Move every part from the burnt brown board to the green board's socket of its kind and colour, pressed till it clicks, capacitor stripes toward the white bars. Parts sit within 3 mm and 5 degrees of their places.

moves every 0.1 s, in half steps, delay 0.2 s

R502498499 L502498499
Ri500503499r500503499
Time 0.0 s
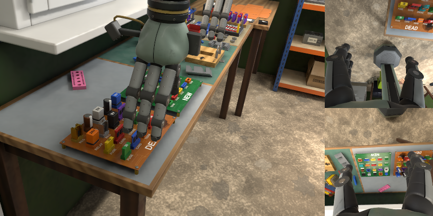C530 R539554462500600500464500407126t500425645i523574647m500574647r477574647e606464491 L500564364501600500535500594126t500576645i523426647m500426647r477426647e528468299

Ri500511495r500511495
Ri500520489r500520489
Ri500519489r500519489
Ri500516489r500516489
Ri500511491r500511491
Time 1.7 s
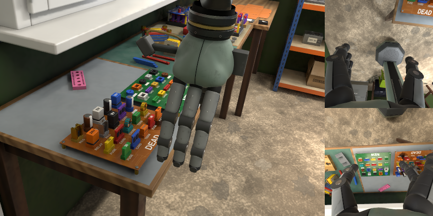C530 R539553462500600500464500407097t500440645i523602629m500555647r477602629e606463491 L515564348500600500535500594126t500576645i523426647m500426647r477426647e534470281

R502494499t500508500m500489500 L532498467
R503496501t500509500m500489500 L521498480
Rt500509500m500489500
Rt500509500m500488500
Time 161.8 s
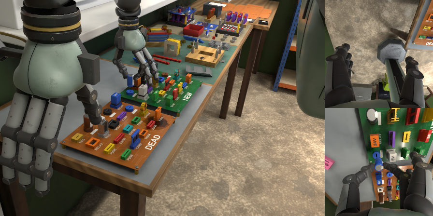C530 R479599471506600496592493462016t500482644i523578645m500516646r477577645e539497494 L469564335501600500535500594126t500576645i523426647m500426647r477426647e485472266

R501502499
hold
hold
R501498501
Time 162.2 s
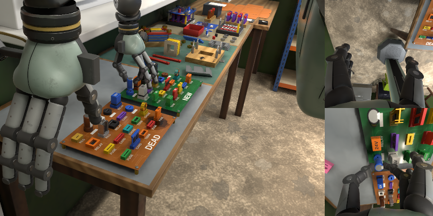C530 R479602472506600497592494462016t500482644i523578645m500516646r477577645e539498494 L469563335501600500535500594126t500576645i523426647m500426647r477426647e485472266

R501502501
R501506501
R500510500
R501510499
R503512500t500517493m500474487r500501500
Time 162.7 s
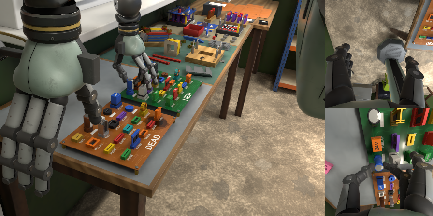C530 R478603472505600497592494462016t500482644i523578645m500516646r477577645e539499494 L469563335501600500535500594126t500576645i523426647m500426647r477426647e485472266

R503516500t500520491m500470484
R501522501t500523489m500465480
R504526501499500499500t500526487m500462477
R504528501t500529485m500458473
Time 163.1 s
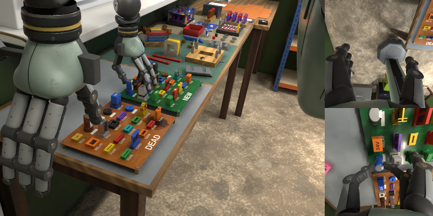C530 R478604472505600497592494462015t500483644i523578645m500516646r477578645e538500494 L469563335501600500535500594126t500576645i523426647m500426647r477426647e485472266

R504528501t500531482m500455469
hold
R503524500
R503522500
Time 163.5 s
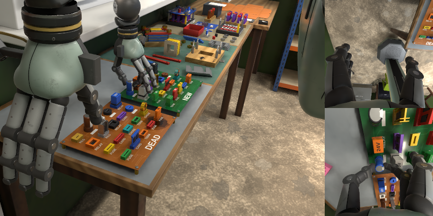C530 R478606473505600496592494462014t500485643i523578645m500516645r477578645e538501493 L469563335501600500535500594126t500576645i523426647m500426647r477426647e485472266

R504514499
R504506499
R504502499
R504498499
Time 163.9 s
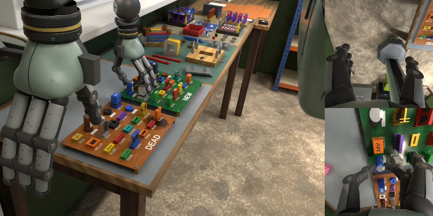C530 R478606473506600496592493462014t500486642i523578645m500517645r477578645e538501493 L469564335501600500535500594126t500576645i523426647m500426647r477426647e485472267

R503498497
hold
Rt500526486m500457473
Rt500529484m500454469
hold
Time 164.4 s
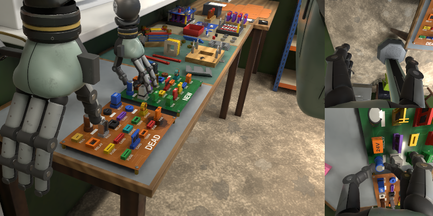C530 R478605473506600496592493462014t500485643i523578645m500517645r477578645e538501493 L469563335501600500535500594126t500576645i523426647m500426647r477426647e485472266

R501496499501500501500t500530483
R501494499501500504500
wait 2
R500492500
hold
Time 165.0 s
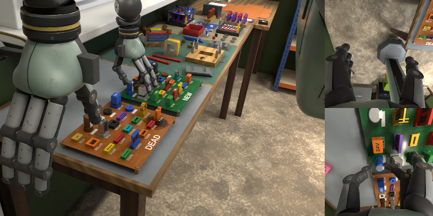C530 R478605473504600497592495462015t500485643i523578645m500517645r477578645e539500494 L469563335501600500535500594126t500576645i523426647m500426647r477426647e485472266

hold
R501496499t500516493m500474488
R501498499t500499500m500499500
Rm500500501
Rm500500499
Rt500500499m500500499
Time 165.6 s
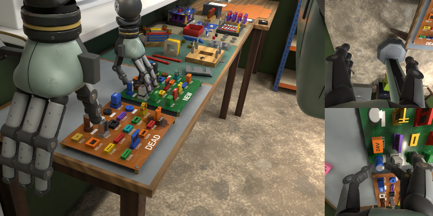C530 R478605473504600497592495462017t500484643i523578645m500518646r477578645e539500494 L469563335501600500535500594126t500576645i523426647m500426647r477426647e485472266

Rt500499499
R503496500t500498500m500500499
R503490497
R506478492t500499500
R512468480
R522470454
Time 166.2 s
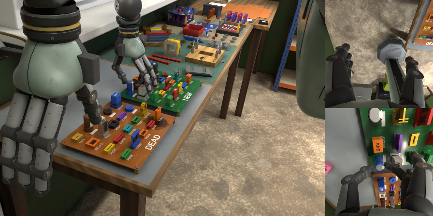C530 R478604472504600497592495462022t500481643i523578645m500520645r477578645e539500494 L469563335501600500535500594126t500576645i523426647m500426647r477426647e485472266

R532478427t500498501i500509495m500501501r500509495e497482494
R541488413501500499500t500497501i500514492r500514492e490488490
R541496410t500497501i500514492m500502501r500514492
R538506416t500497501i500513492r500515490
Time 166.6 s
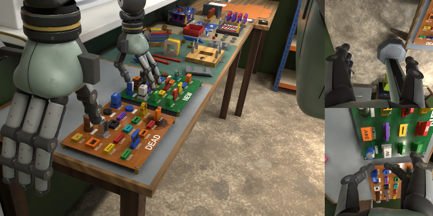C530 R482599463504600497592495462022t500481643i523579644m500520645r477579644e540496495 L469563335501600500535500594126t500576645i523426647m500426647r477426647e485472266

R533514431500500500500i500510493r500512492
R523522452i500509493
R513530473r500504497
R506528492
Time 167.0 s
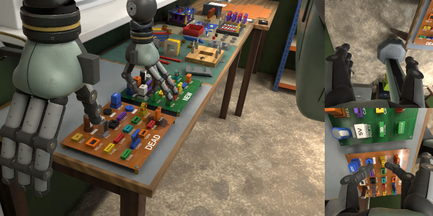C530 R489599447504600498592495462026t500478644i523595635m500522646r477596634e537497492 L469563335501600500535500594126t500576645i523426647m500426647r477426647e486473266

R503518497r500501499
R503508500i500501499
hold
hold
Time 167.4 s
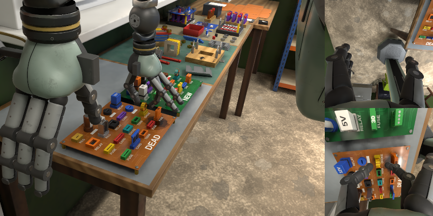C530 R492605442504600497592495462027t500477645i523602630m500522646r477602630e535501491 L469563335501600500535500594126t500576645i523426647m500426647r477426647e486473266

Rr500502498
hold
hold
R501500501
hold
R501500501
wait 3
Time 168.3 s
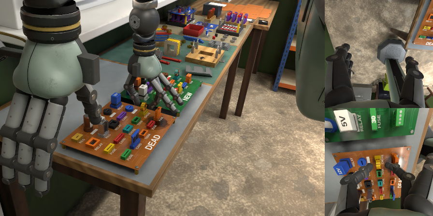C530 R492606442504600497592495462027t500477645i523602629m500522646r477601631e535501491 L469563335501600500535500594126t500576645i523426647m500426647r477426647e486473266

R501502499t500503500m500497500r500502498
R500502500501500501500t500504500m500496500
R500502500t500504500m500496500
Rt500504500m500496500r500502498
Rt500504500m500496500
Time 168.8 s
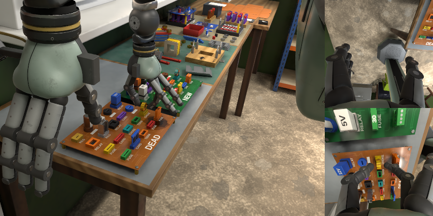C530 R491607442504600498592496462022t500480645i523602629m500519646r477601631e535502491 L469563335501600500535500594126t500576645i523426647m500426647r477426647e486473266

R503498500t500504500m500496500
Rt500504500m500496500
Rt500504500m500496500
Rt500504500m500496500
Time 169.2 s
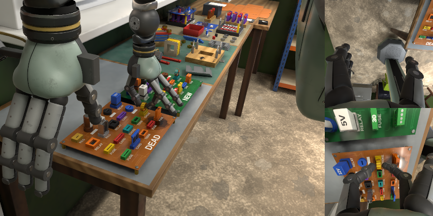C530 R491607442504600498592496462013t500484645i523602629m500515646r477600632e535502491 L469563335501600500535500594126t500576645i523426647m500426647r477426647e486473266

Rt500499500m500498500
Rt500511495i500498502m500483492r500501499
Rt500522489i500494505m500467480r500498501
Rt500530481m500458468r500495504
Rt500529482i500494505m500459469r500494504
Rt500529482i500494505m500458469r500496503
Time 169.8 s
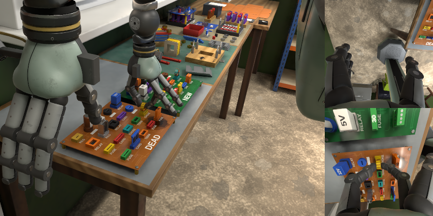C530 R491607442504600498592496462006t500487644i523601631m500511646r477598633e535502491 L469563335501600500535500594126t500576645i523426647m500426647r477426647e486473266

R503492500i500493505r500498502
R503486500t500528483i500493505
R501480499
R501472499i500495503r500499501
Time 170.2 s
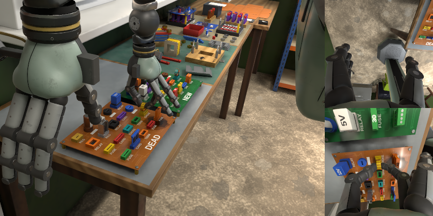C530 R491607442504600498592496462005t500488644i523594636m500510645r477589640e535502491 L469563335501600500535500594126t500576645i523426647m500426647r477426647e486473266

R503476500
R503474503
R507470513i500498501
R512466527
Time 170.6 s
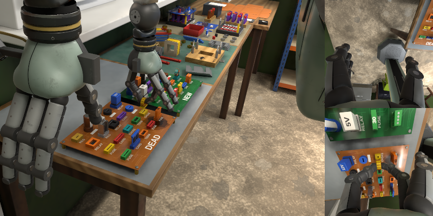C530 R491602442503600498592496462005t500488643i523586642m500510645r477589640e536499491 L469563335501600500535500594126t500576645i523426647m500426647r477426647e486473266

R522470554500500497500i500497501e538478524
R532478575499500496500e553482535
R537490587497500494500i500497501
R537500590497500494500i500496502
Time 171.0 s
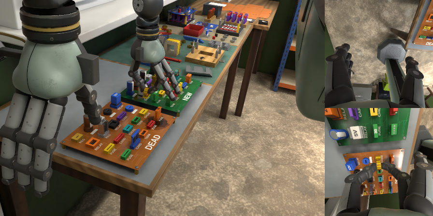C530 R494596449504600498592495462005t500488643i523584643m500510645r477587641e541495495 L469563335501600500535500594126t500576645i523426647m500426647r477426647e486472266

R534512584497500494500
R530522571
R523530550
R514534528
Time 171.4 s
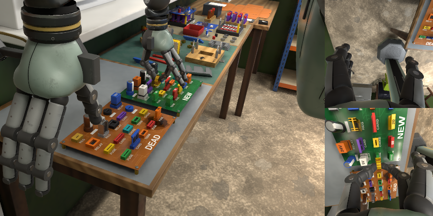C530 R501596467508600496592491462005t500488643i523579645m500510645r477587641e554495503 L469563335501600500535500594126t500576645i523426647m500426647r477426647e485472266

R506528511
R503520503
hold
R501502499
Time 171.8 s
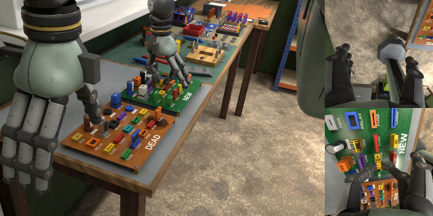C530 R504603475509600496592490462005t500488643i523578645m500510645r477587641e558499505 L469563335501600500535500594126t500576645i523426647m500426647r477426647e485472266

hold
hold
R501500499
R501504499
R503506500
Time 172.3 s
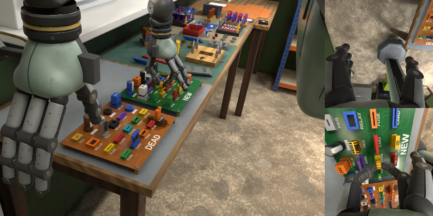C530 R504604475509600496592491462005t500488643i523578645m500510645r477587641e558500505 L469563335501600500535500594126t500576645i523426647m500426647r477426647e485472266

R503508500
R503508500
R501510499
R501512499
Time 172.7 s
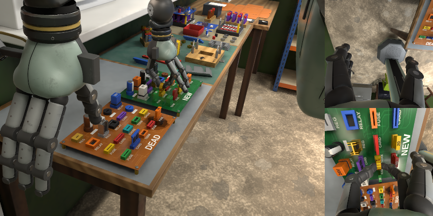C530 R504606475509600496592491462005t500488643i523578645m500510645r477587641e558501505 L469563335501600500535500594126t500576645i523426647m500426647r477426647e485472266

R500516500e490502496
R500522500
R500526500
R500528503
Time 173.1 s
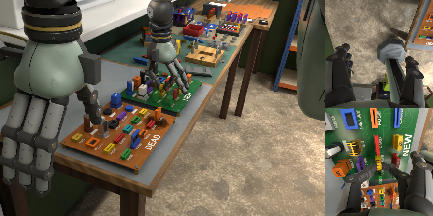C530 R504607475508600496592491462005t500489643i523578645m500511645r477587641e557501504 L469563335501600500535500594126t500576645i523426647m500426647r477426647e485472266

R501528501
hold
R503524500
R503516500
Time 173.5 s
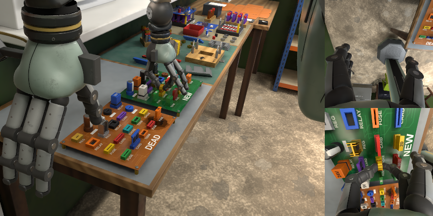C530 R503608475509600496592491462005t500491641i523578645m500513645r477587641e556501504 L469563335501600500535500594126t500576645i523426647m500426647r477426647e485473266

R504508499
R504502499
R504498499
hold
R501498499
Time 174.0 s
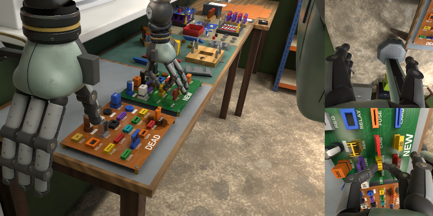C530 R503608475509600496592490462005t500491641i523578645m500513645r477587641e556501504 L469564335501600500535500594126t500576645i523426647m500426647r477426647e485473266

hold
hold
R501496499503500503500
R501494499503500506500
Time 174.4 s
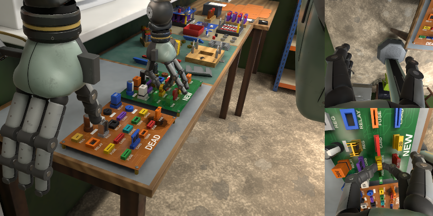C530 R504607475509600496592490462005t500490642i523578645m500512646r477587641e557501504 L469563335501600500535500594126t500576645i523426647m500426647r477426647e486473266

hold
R500494500
hold
R500494500
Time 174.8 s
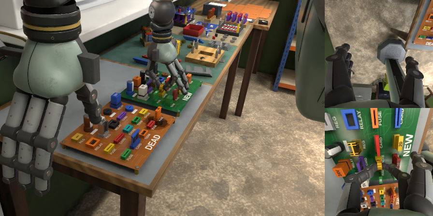C530 R504607475507600497592493462005t500489642i523578645m500512646r477587641e558501505 L469563335501600500535500594126t500576645i523426647m500426647r477426647e486473266

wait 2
R500496500t500515493m500475488
R500498500t500500499m500499500r500501500
Rt500499500m500500499
R501500499m500500499
Rt500499500m500499499
R503498500m500499500r500499501
R503496500t500498500r500498501
R503490497r500499501
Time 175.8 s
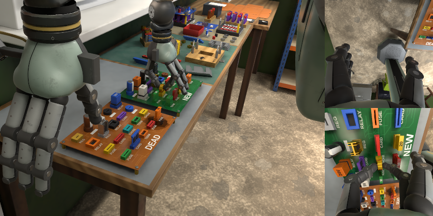C530 R503607475506600497592493462010t500488643i523578645m500515646r477588641e558501505 L469563335501600500535500594126t500576645i523426647m500426647r477426647e486473266

R500478489m500499499
R499466473
R499470442t500501500
R497480414t500499501i500511494m500502500r500507495
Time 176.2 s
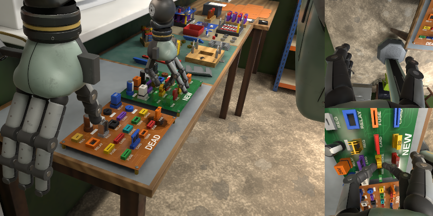C530 R503605474506600497592493462011t500486643i523578645m500515646r477587641e558500505 L469563335501600500535500594126t500576645i523426647m500426647r477426647e486473266

R496490398t500497502i500514492m500502501r500506496
R496496392499500499500t500496502i500517489m500502501r500511492e434496464
R497504400i500513491r500507494
R498512415i500510492
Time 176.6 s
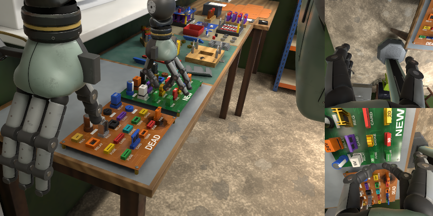C530 R503600461506600497592493462012t500486643i523584642m500515646r477589640e551498501 L469563335501600500535500594126t500576645i523426647m500426647r477426647e486473266

R499522439i500506495r500504497
R500530463t500499500i500504497
R500528486r500506495
R503522497t500499500
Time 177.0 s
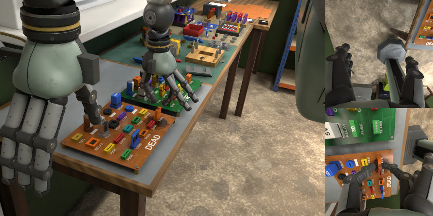C530 R502603440507600497592492462016t500483645i523600631m500516647r477594636e539500494 L469563335501600500535500594126t500576645i523426647m500426647r477426647e486473266

R501510501r500504496
hold
hold
Rr500506494
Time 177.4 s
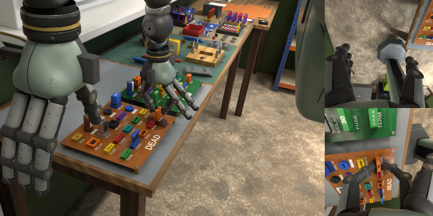C530 R502608438507600496592492462017t500482645i523603629m500516647r477598633e537503493 L469563335501600500535500594126t500576645i523426647m500426647r477426647e486473266

R503500500t500501500m500498500r500505495
Rt500505500m500495500
R504502501501500499500m500495500
Rt500505500m500495500
Rt500505500m500495500
Rt500505500m500495500
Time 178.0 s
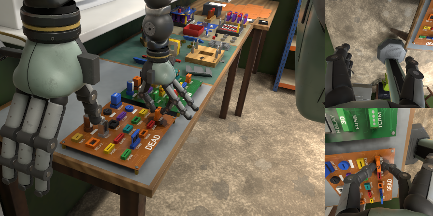C530 R502608438507600497592492462011t500485645i523603629m500513647r477598633e537503493 L469563335501600500535500594126t500576645i523426647m500426647r477426647e486473266

Rt500499500m500495500
Rt500506497m500490495r500504497
Rt500519490i500497502m500471482r500501499
Rt500531481i500494505m500458467r500498502
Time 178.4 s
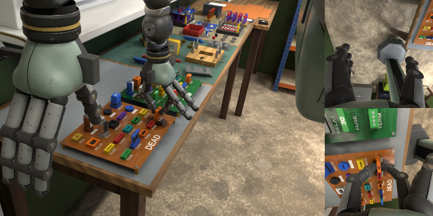C530 R502608438508600497592492462005t500488645i523603629m500509647r477598633e536503492 L469563335501600500535500594126t500576645i523426647m500426647r477426647e486473266

Rt500533478i500494505m500456462r500494505
Rt500532479i500494505m500456463r500494505
Ri500494505r500494505
Ri500493505r500494504
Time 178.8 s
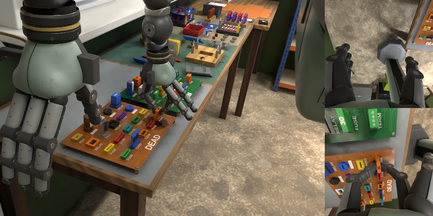C530 R502609438508600497592492462000t500489644i523599633m500507646r477598633e536503492 L469564335501600500535500594126t500576645i523426647m500426647r477426647e486473266

Ri500493505
Ri500496503r500497502
R501494499i500497502r500496503
Ri500499500
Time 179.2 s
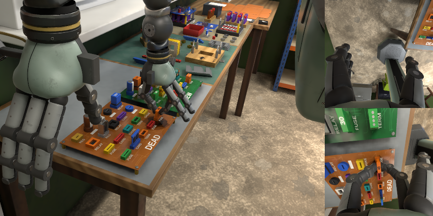C530 R502609438508600497592492462000t500490644i523590639m500507646r477590639e536503492 L469563335501600500535500594126t500576645i523426647m500426647r477426647e486473266

Rr500498501
Ri500499501r500501499
Ri500495503
R501492499i500496502
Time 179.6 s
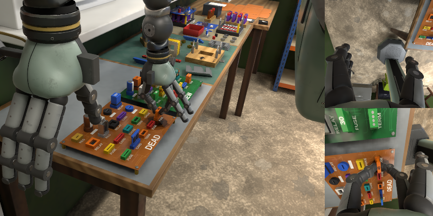C530 R502609438508600497592492462000t500490644i523587641m500507646r477586642e536503492 L469563335501600500535500594126t500576645i523426647m500426647r477426647e486473266

R501486499i500500499
R501480499i500499500r500505497
R500474500i500497502m500455462
R501470501t500531480i500495503
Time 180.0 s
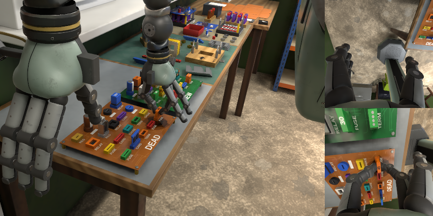C530 R502608438508600497592492462000t500490644i523584643m500507646r477584643e536503492 L469564335501600500535500594126t500576645i523426647m500426647r477426647e486473266

R504476501
R503470503i500499500
R503460509
R507450527e527464513
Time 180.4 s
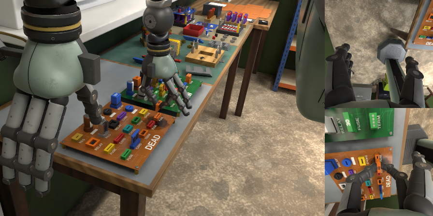C530 R502604438507600497592492462000t500490644i523581644m500507646r477588641e538500493 L469563335501600500535500594126t500576645i523426647m500426647r477426647e486473266

R513448554i500498501e545450520
R517458575499500499500e558456528
R519476591497500497500e563476530
R520492598499500496500
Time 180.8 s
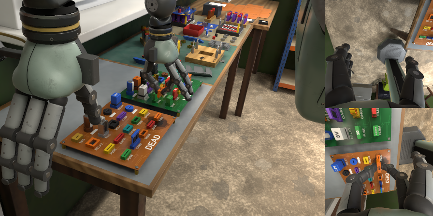C530 R503595442507600497592492462000t500490644i523580644m500507646r477589640e544493496 L469564335501600500535500594126t500576645i523426647m500426647r477426647e486473266

R520498601499500496500
R520498598499500496500
R521498596499500496500
R521502596500500497500
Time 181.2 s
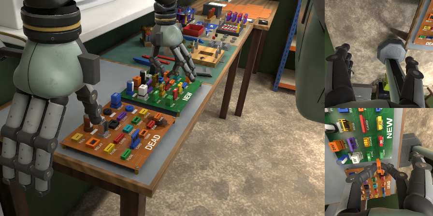C530 R507590462510599496592489462000t500490644i523578645m500507646r477589640e558490503 L469564335501600500535500594126t500576645i523426647m500426647r477426647e486473266

R519510596500500497500e530504510
R519524588
R515540569501500499500
R512552547
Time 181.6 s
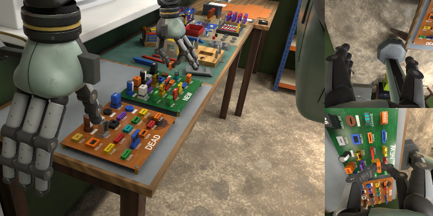C530 R511591486512599494592486462000t500490644i523578645m500507646r477589640e568492507 L469563335501600500535500594126t500576645i523426647m500426647r477426647e486473266

R507550524
R504542507
R501528499
R501514499
